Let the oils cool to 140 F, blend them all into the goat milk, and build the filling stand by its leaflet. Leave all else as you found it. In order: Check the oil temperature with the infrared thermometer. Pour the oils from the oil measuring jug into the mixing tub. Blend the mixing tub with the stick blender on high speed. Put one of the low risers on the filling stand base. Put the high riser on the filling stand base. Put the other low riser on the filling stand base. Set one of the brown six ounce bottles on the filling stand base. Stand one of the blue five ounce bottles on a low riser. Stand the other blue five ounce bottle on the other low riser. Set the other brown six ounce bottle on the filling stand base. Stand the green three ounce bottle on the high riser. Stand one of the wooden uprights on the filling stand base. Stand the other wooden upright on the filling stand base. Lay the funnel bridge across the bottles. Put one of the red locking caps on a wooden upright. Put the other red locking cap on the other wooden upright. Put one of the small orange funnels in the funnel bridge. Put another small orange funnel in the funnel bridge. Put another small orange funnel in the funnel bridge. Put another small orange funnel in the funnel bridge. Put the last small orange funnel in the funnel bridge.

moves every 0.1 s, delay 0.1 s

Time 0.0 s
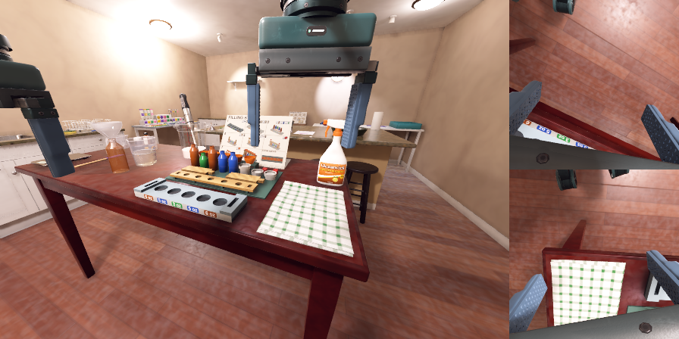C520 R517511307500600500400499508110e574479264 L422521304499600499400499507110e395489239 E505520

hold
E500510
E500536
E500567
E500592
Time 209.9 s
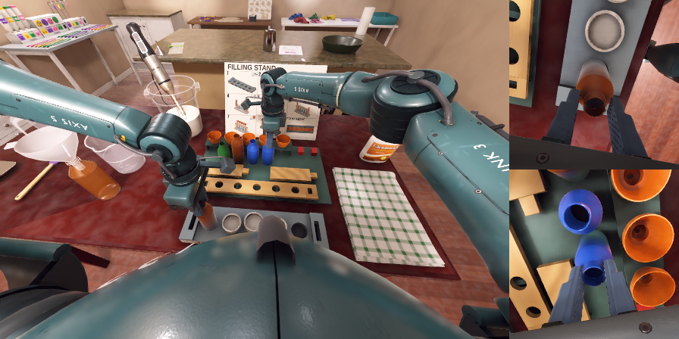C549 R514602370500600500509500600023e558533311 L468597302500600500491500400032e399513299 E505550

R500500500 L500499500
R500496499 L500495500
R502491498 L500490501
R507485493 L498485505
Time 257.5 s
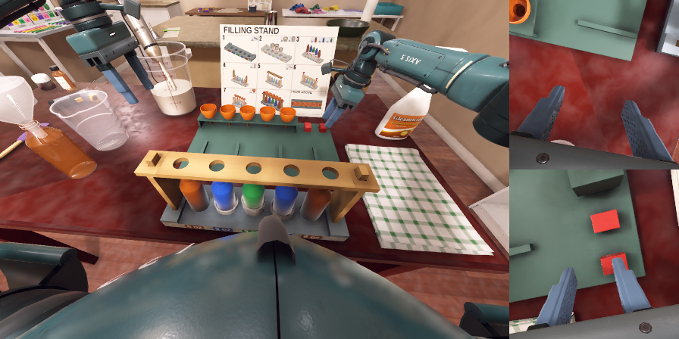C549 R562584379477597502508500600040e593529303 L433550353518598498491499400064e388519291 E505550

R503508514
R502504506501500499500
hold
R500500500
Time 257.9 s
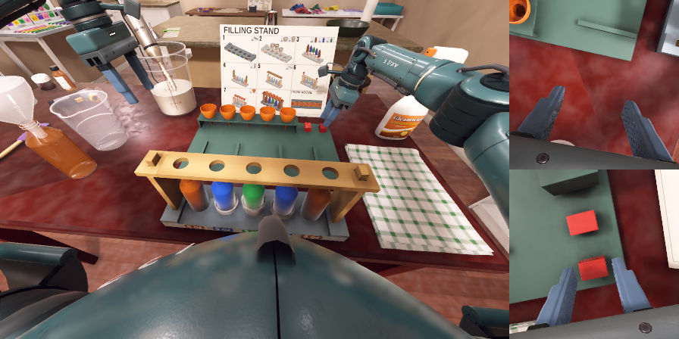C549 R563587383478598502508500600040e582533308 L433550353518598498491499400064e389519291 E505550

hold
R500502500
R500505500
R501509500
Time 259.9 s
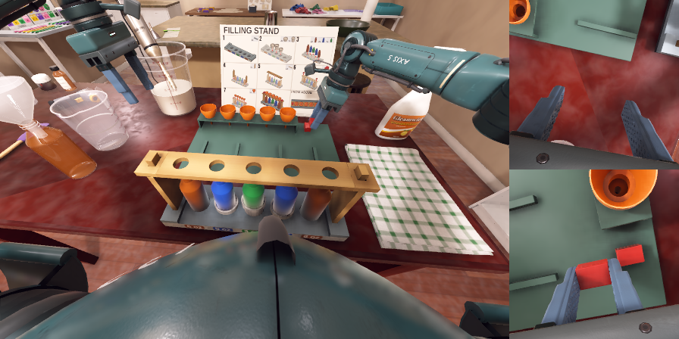C549 R546581371475597500508502600032e593528303 L433550353518598498491499400064e388519291 E505550

R453481465498500505500e504486496
R453481465498499505500
R453481465498499505500
R452481466498499505500
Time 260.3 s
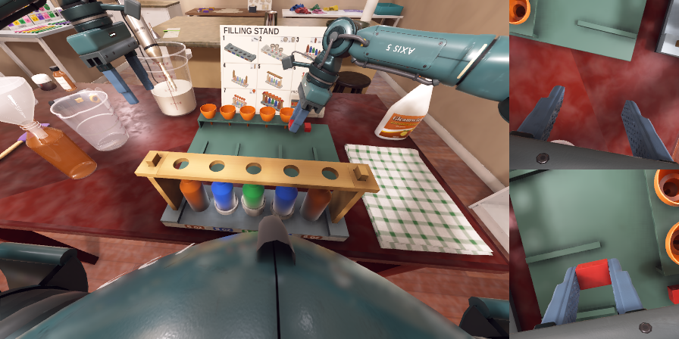C549 R526573355469595498508505600032e595522301 L433550353518598498491499400064e388519291 E505550

R453481466498499504500
R453481466498500504500
R453481465498500505500
R453481465498499505500e482486503
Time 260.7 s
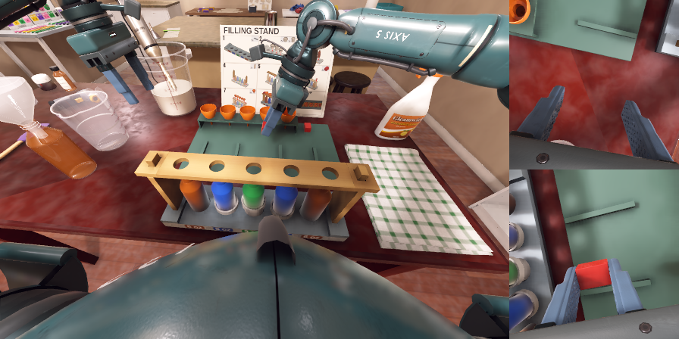C549 R506565340463593495507508599032e590518302 L433550353518598498491499400064e388519291 E505550

R453481466498499504500
R454481466498500504500
R454481466498500505500
R454481465498499505500
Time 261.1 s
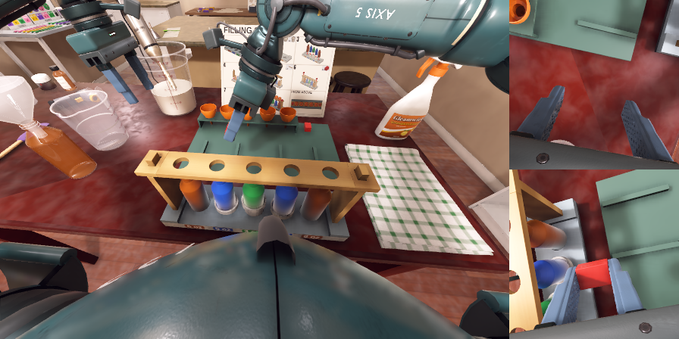C549 R485557325458590492506512599032e581512304 L433550353518598498491499400064e389519291 E505550

R455482466498499504500
R458484469499500504500
R465489475499500503500
R475494482499500503500
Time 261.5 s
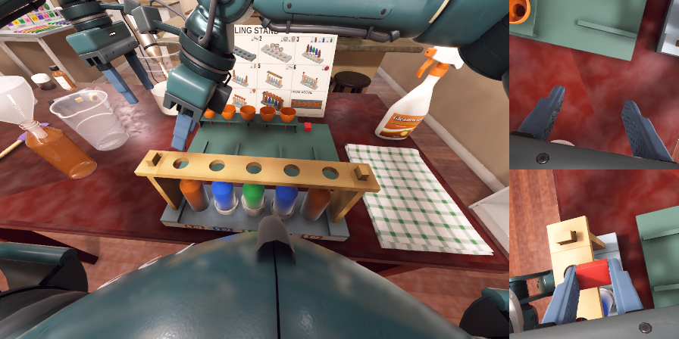C549 R467550310453588490505514599032e569507304 L433550353518598498491499400064e389519291 E505550

R485498490
R493500495
hold
hold
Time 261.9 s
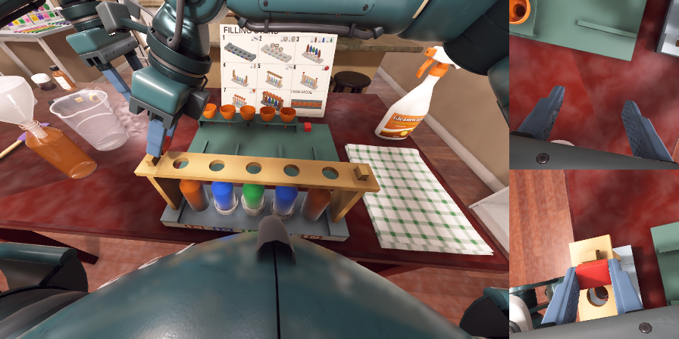C549 R461549306451587489505515599032e563505304 L433550353518598498491499400064e389519291 E505550

hold
R499500500
R497501499
R496502498
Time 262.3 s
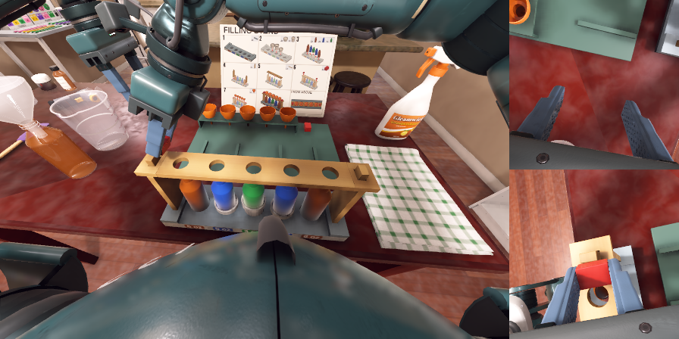C549 R460549306451587489504515599032e562505304 L433550353518598498491499400064e388519291 E505550

R495502498500499501500
R495502498
R495502498
R496503498
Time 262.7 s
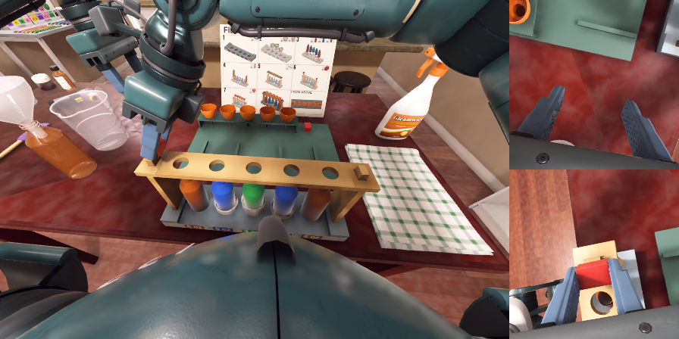C549 R458550305450586489503515599032e561506305 L433550353518598498491499400064e388519291 E505550

R496504499
R496504500
R496502499
R497501498500500498500
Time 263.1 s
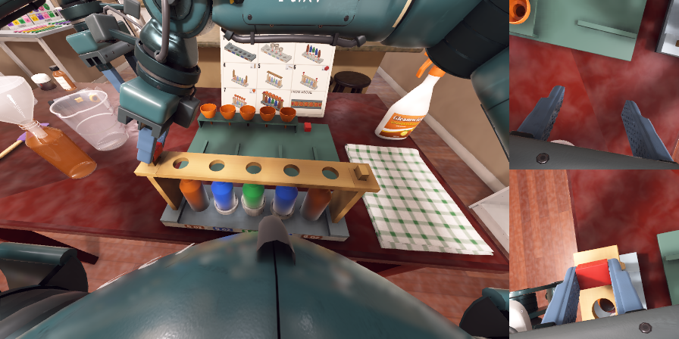C549 R457551305450586489503515599032e559506305 L433550353518598498491499400064e388519291 E505550

R498501498503501492500
R499502499505502486500
R499503500507502484500
R499503500507501485500
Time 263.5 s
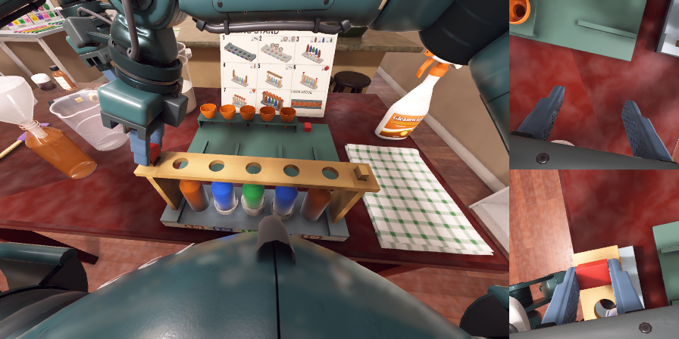C549 R456552304463593494507509599032e553502303 L433550353518598498491499400064e389519291 E505550

R500504500505500488500
R501505500503500491500
R500506500502500495500
R500505500
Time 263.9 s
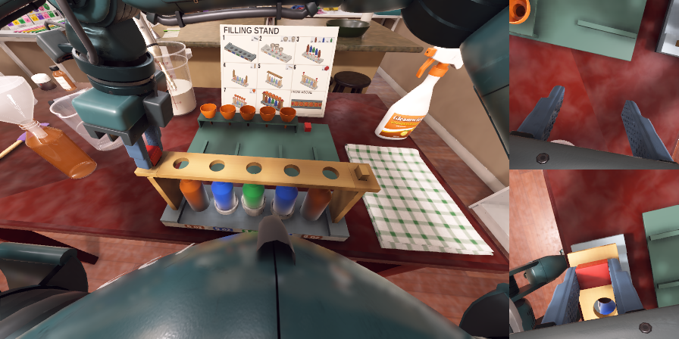C549 R456554304479598501508501600032e543498298 L433550353518598498491499400064e389519291 E505550

hold
hold
hold
R500505500e499498499
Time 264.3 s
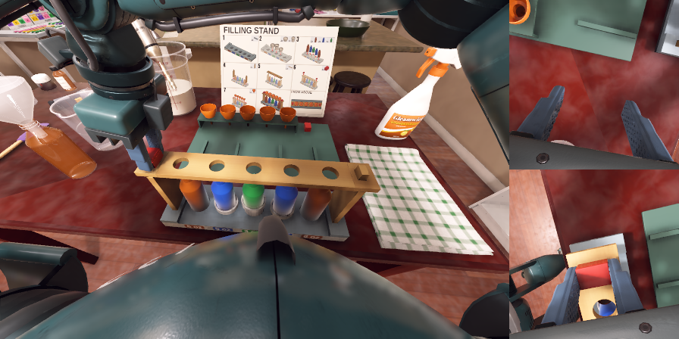C549 R456555304479598502508500600032e542498298 L433550353518598498491499400064e388519291 E505550

R500510500
R500514500
R500517500
R500517500
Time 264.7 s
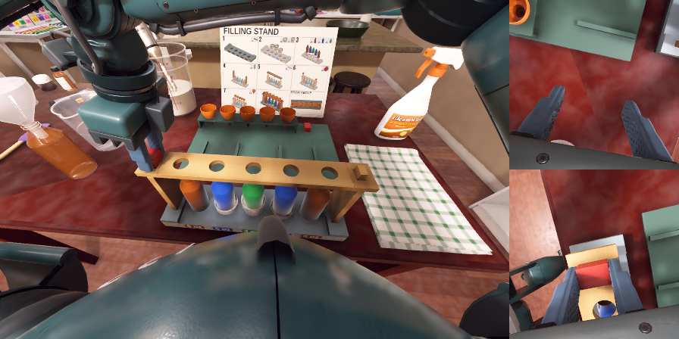C549 R456555305478597502508500600032e543497298 L433550353518598498491499400064e388519291 E505550

R500516499
R500508500
R500501500
R500500500
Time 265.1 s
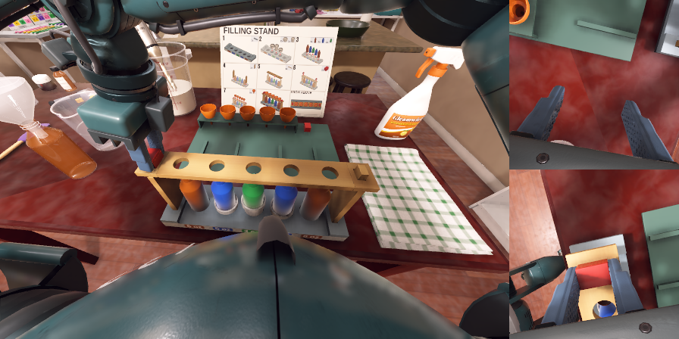C549 R456555304478598502508500600032e543497298 L433550353518598498491499400064e388519291 E505550

hold
hold
hold
R500500500500500500510
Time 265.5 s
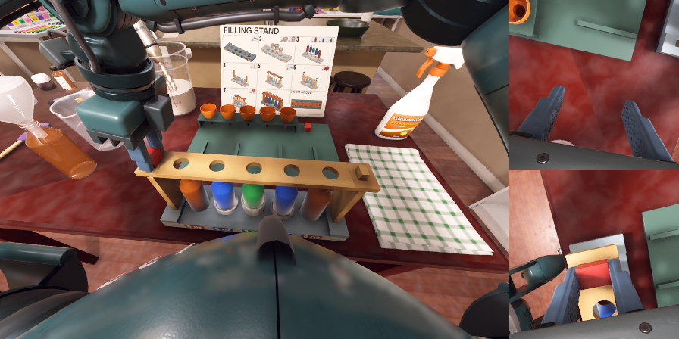C549 R456555304479598502508500600032e543497298 L433550353518598498491499400064e388519291 E505550

R500500500500500500509
hold
hold
R500499500
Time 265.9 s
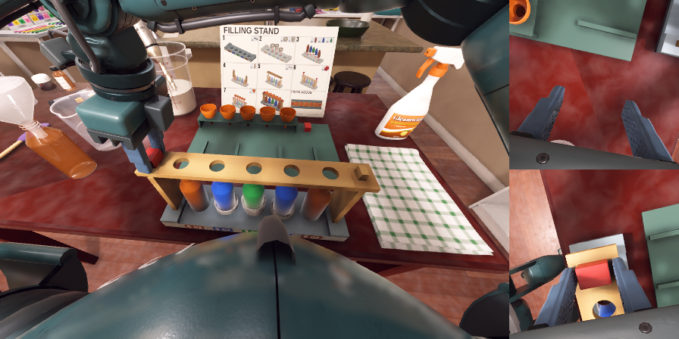C549 R456555304479598502508500600041e543497298 L433550353518598498491499400064e388519291 E505550

R500494500
R500489500
R503484503
R508481507
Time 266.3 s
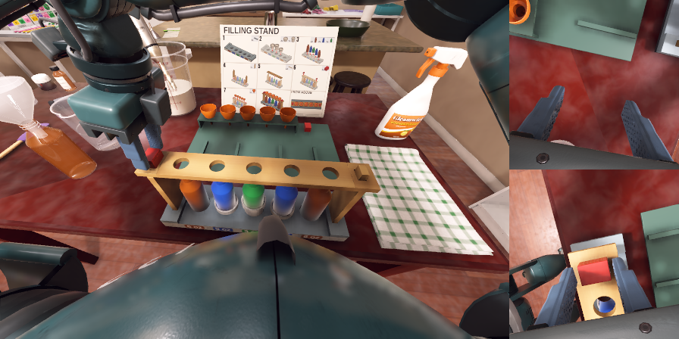C549 R456552304479598502508500600041e543496297 L433550353518598498491499400064e388519291 E505550

R517484514500500499500
R525491521
R534503529
R542513535500500499500
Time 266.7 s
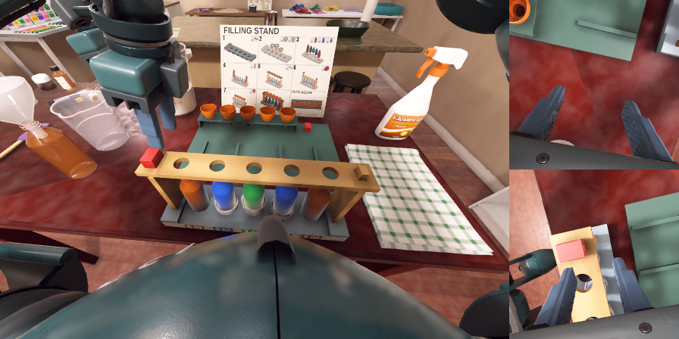C549 R464546311480598502508500600041e548495298 L433550353518598498491499400064e389519291 E505550

R545518537
R545518538500500499500
R545518538500500498500
R545518538
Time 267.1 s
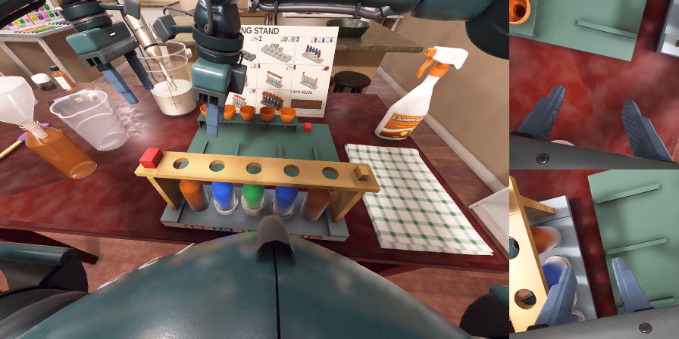C549 R484553328481598501508500600041e564501302 L433550353518598498491499400064e388519291 E505550

R545518537e526513502
R545518537500500499500
R545518538500501498500
R545519538
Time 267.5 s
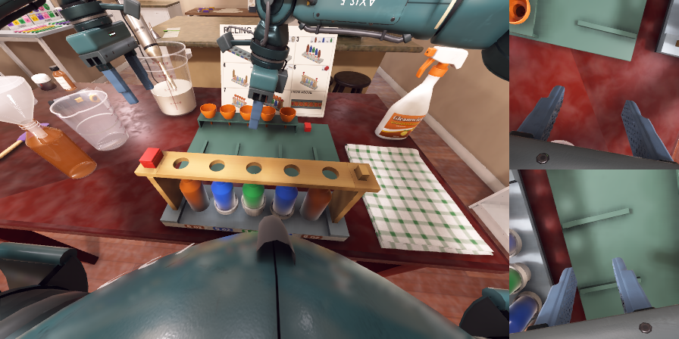C549 R503561345482598501508500600041e576507304 L433550353518598498491499400064e388519291 E505550

R545518537500500499500
R545518537
R545519537500500498500
R544520537
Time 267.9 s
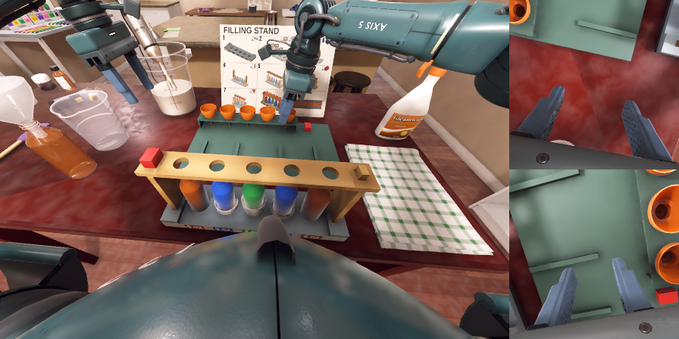C549 R523569361483599501508501600041e582515305 L433550353518598498491499400064e388519291 E505550

R543523537
R542526535500500499500
R536526530
R529524524
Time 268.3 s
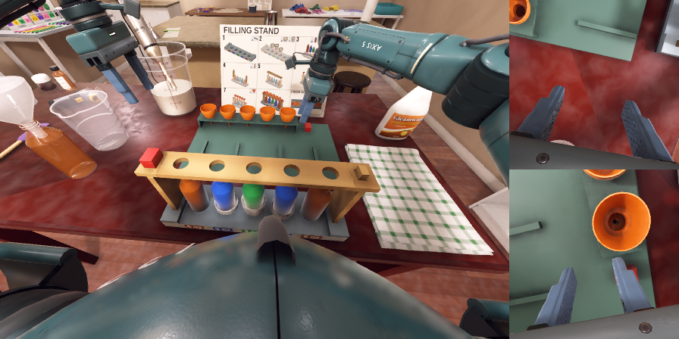C549 R541579377485599500508501600041e580524307 L433550353518598498491499400064e388519291 E505550

R520518517501500499500
R512512511
R505506506
hold
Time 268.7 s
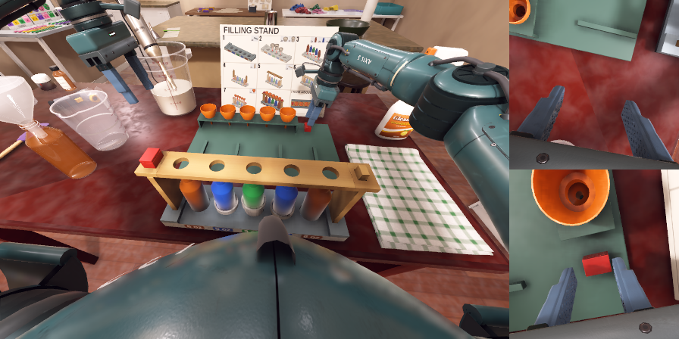C549 R549586383486599501508500600041e574531310 L433550353518598498491499400064e388519291 E505550

hold
R500499500
hold
hold
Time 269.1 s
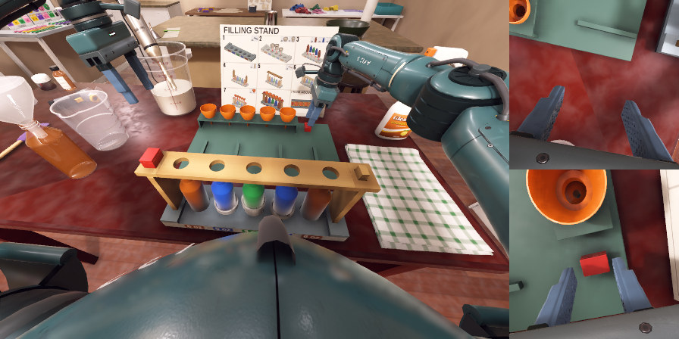C549 R549586384486599501508500600041e573531310 L433550353518598498491499400064e388519291 E505550

R500503500
R500508500
R499514500
R499516501
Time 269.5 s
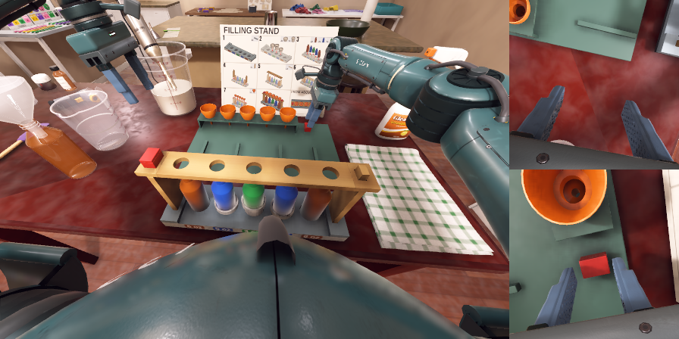C549 R549588384486599501508500600041e573532310 L433550353518598498491499400064e388519291 E505550

R500514501
R500510500500501499485
R500505500
R500502500500500500500
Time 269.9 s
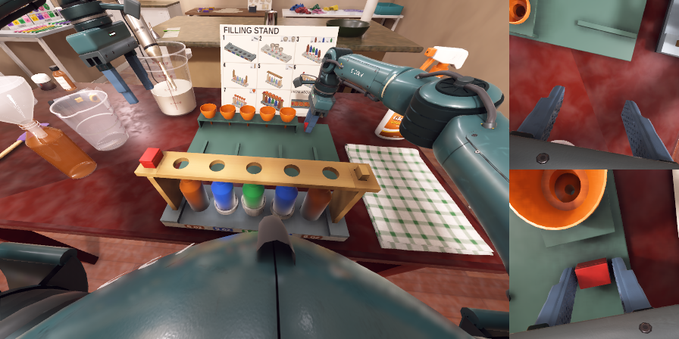C549 R549594384487599501509500600035e572535310 L433550353518598498491499400064e388519291 E505550

R500500500
R500499499 L501501501
R500495498 L504504505500498500500
R500489497500500500490 L508507511500497499500
